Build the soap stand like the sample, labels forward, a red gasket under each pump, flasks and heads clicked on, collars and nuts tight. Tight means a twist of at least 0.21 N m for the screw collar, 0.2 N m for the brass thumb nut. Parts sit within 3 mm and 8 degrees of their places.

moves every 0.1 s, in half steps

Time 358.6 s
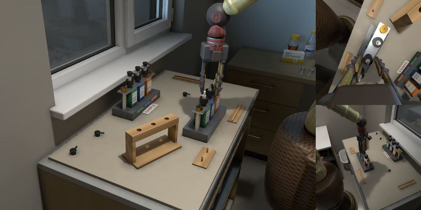C528 R554621515500600500401500485041e634491485

R504496499500378500482
R502496499500398500500
R502496499500426500500
R502498499500460500500
R504498499498484501500
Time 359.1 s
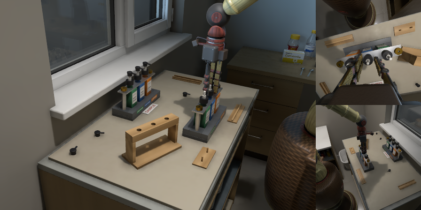C528 R554621515500600500440500420037e634492485

hold
R502496499
hold
hold
R502496499501526502500
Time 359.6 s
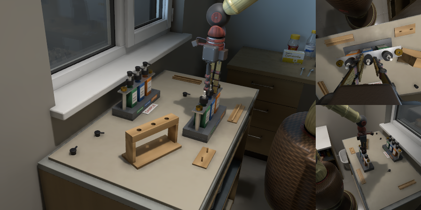C528 R554621515500600500441500419031e634492485

R502496499501554502500
R502496499500588500500
R503496501500610500500
R503496501500622500500
R503496501500626500500
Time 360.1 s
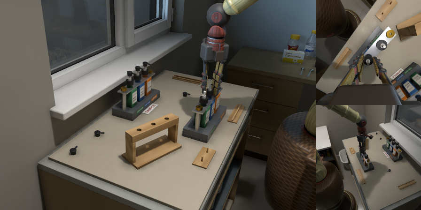C528 R554621515499600499401499483031e634492485

R503496501502626499500
R503496501502626499500
R503496501500626500500
R503496501500626500500
R503496501502626499500
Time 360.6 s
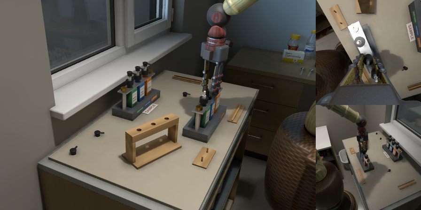C528 R554621515499600500442500581031e634492485

R503496501502626499500
R503496501500626500500
R504496501500624500500
R504496501502624499500
R504496499502626499500
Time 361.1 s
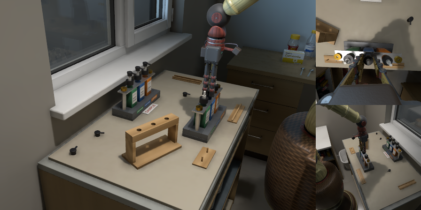C528 R554621515499600500547501588031e634492485

R504496501500626500500
R504496501500626500500
R504496499502626499500
R504496499502626499500
R504496499500626500500
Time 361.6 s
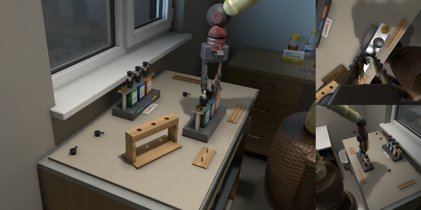C528 R554622515499600500600501497031e634492485

R504496499500626500500
R502496499500626500500
R502496499500626500500
R502496499500626500500
R502496499500620500510
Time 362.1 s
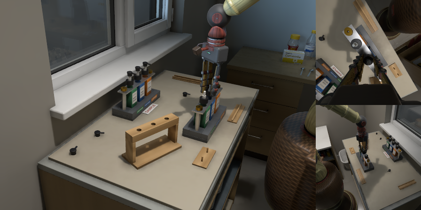C528 R554622515499600500541500409031e634492485

R502496499500600500509
R502496499500574500500
R502496499500542500500
hold
hold
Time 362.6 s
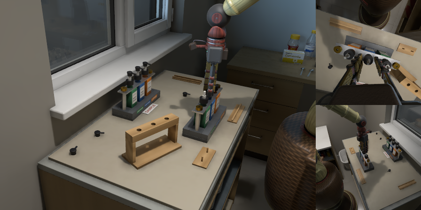C528 R554622515499600500486500401040e634492485

hold
Re485494505
hold
hold
hold
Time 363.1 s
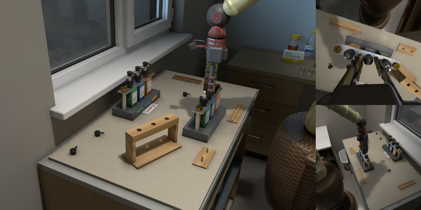C528 R554622515499600500487500401040e634491485

R504496499500476500500
R504496499500446500500
R504498501500412500500
R503498501500390500500
R503498501500378500500
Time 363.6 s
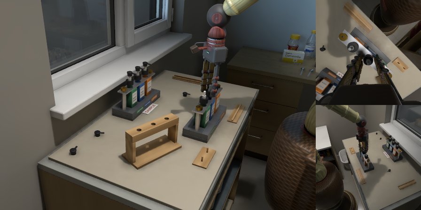C528 R554622515499600500541500409040e634491485

R504496499500374500500
R504496499500374500500
R504496501498374501500
R503496501498374501500
R503498501500374500500
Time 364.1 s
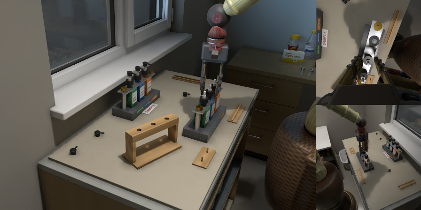C528 R555622515499600500600501496040e634491485

R503498501500374500500
R502496499500374500500
R502496499500374500500
R503496501500374500500
R504498501500374500500
